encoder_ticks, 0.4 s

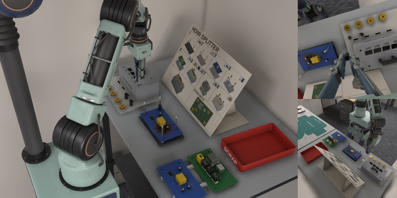R joints -32 37 20 91 -15 55 57, 402 392 1011, 1 0 -100, 0 100 0, 13. Torso joints 420. Base. Camera -137 -770 1970, 34 69 -64, 89 -45 0
1682,2466,2278,3082,1880,2670,2701,13,420,0,0,2048

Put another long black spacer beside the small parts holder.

1568,2563,2266,2935,1867,2715,2780,9,420,0,0,2048
